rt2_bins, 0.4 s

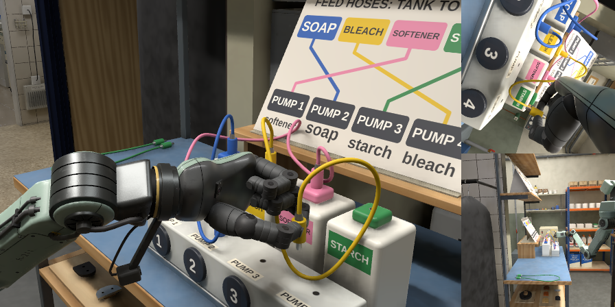R 819 71 174, 98 -3 -20, 4 100 4, 3, tips 23 39 128, 25 69 130, 8 54 76, -14 51 67. Base. Camera 904 -453 443, -31 89 -32, 94 33 0

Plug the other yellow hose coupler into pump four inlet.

0 141 128 105 128 128 128 255 128 128 128 128 128 128 128 128 128 128 128 128 128 128 128
